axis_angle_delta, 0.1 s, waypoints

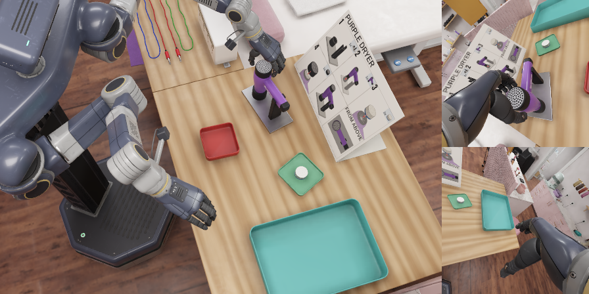R 473 -135 390, 0 0 -100, 100 0 0, 96, tips 15 -12 123, 21 106 124, 4 106 125, -13 107 122, -28 104 102. L 497 444 185, -1 0 -100, -99 16 1, 66, tips 15 -6 125, 21 -87 125, 4 -87 125, -12 -87 122, -27 -88 109. Base. Camera 643 -412 1450, -13 39 -91, 94 34 1

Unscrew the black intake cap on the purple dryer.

right position: 0.0 0.0 0.0; rotation: 0.83 -0.49 -0.27 0.1
left position: 0.1 0.0 0.0; rotation: -0.01 0.00 -1.00 37.9; gripper: 6.7; thumb: 0.0 0.0 0.0; index: 0.0 0.0 0.0; middle: 0.0 0.0 0.0; ring: 0.0 0.0 0.0; little: 0.0 -0.2 0.0
base: 0.0 0.0 0.0
